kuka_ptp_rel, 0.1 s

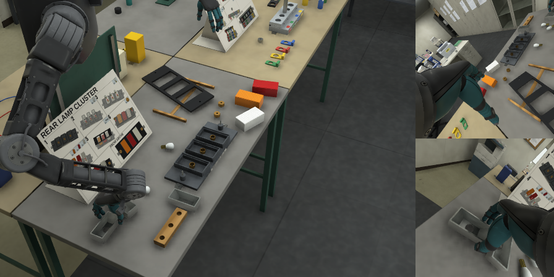R joints -39 50 -7 105 -115 85 37, 106 -389 32, 0 1 -100, -89 46 1, 59, tips 15 9 125, 24 84 126, 6 82 125, -10 40 66. L joints 1 57 3 102 86 -76 -50, 465 400 297, 0 0 -100, -53 85 0, 96, tips 15 12 123, 21 -106 124, 4 -106 125, -13 -107 122. Torso joints 548. Base. Camera 381 -1402 1280, 3 74 -67, 100 -5 0

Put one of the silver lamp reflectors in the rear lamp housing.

R: GRIP(52.0)
R: SET_thumb({thumb_x 0.0, thumb_y 1.1, thumb_z 0.0})
R: SET_index({index_x 0.0, index_y -1.1, index_z 0.0})
R: SET_middle({middle_x 0.0, middle_y -1.4, middle_z 0.0})
